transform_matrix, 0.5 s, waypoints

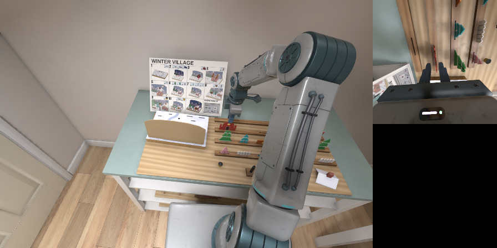R 573 -35 911, 0 0 -100, -100 5 0, 19. Base. Camera 0 154 1542, 64 3 -77, 5 -100 0
matrix: -0.054 -0.999 -0.003 0.573 -0.999 0.054 0.001 -0.035 -0.001 0.004 -1.000 0.911; gripper: 0.019
base: 0.000 0.000 0.000

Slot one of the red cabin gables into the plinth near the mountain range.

matrix: -0.055 -0.999 -0.003 0.573 -0.999 0.055 0.000 -0.034 0.000 0.003 -1.000 0.897
